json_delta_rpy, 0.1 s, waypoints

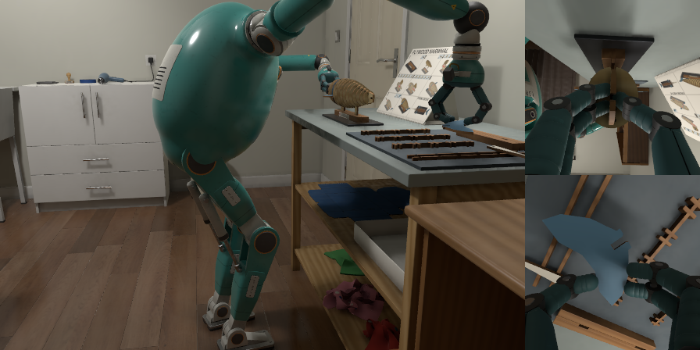R 344 -669 872, -1 3 -100, -37 93 4, 27, tips 0 -24 130, 12 22 131, -12 20 131. L 518 166 905, -21 -86 -46, 97 -24 1, 0, tips 0 9 145, 12 -8 146, -12 -8 146. Base. Camera -480 -1473 1017, 37 90 -24, 92 -38 -1

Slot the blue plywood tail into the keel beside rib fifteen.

{"right": {"position": {"x": 18.3, "y": 73.7, "z": 7.3}, "rotation": {"roll": 0.3, "pitch": -0.2, "yaw": -14.6}, "grip": 0.10, "thumb": {"thumb_x": 0.0, "thumb_y": 8.4, "thumb_z": -3.8}, "index": {"index_x": 0.0, "index_y": -8.4, "index_z": -3.7}, "middle": {"middle_x": 0.0, "middle_y": -5.5, "middle_z": -1.8}}, "left": {"position": {"x": 0.2, "y": 0.0, "z": 0.2}, "thumb": {"thumb_x": 0.0, "thumb_y": -20.3, "thumb_z": -10.1}, "index": {"index_x": 0.0, "index_y": 15.4, "index_z": -7.5}, "middle": {"middle_x": 0.0, "middle_y": 16.9, "middle_z": -8.6}}, "base": {"forward": 0.0, "left": 0.5, "turn_left": 0.0}}
